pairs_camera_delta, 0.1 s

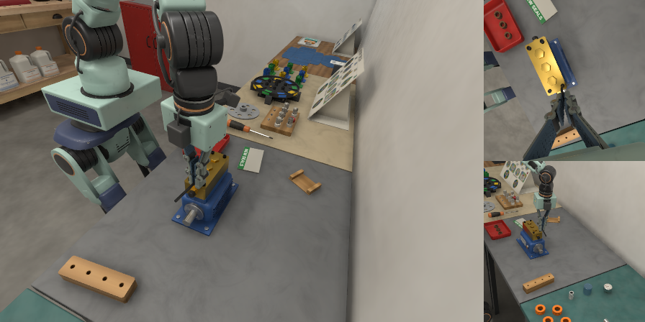R -96 37 509, -11 70 71, 85 44 -30, 3. Base. Camera 541, 10 -76 -64

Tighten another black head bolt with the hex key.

position x=-1 y=+0 z=+3 rotation rx=+0.3 ry=+2.0 rz=+2.0 grip=-3 | base forward=+0 left=+0 turn_left=+0.0
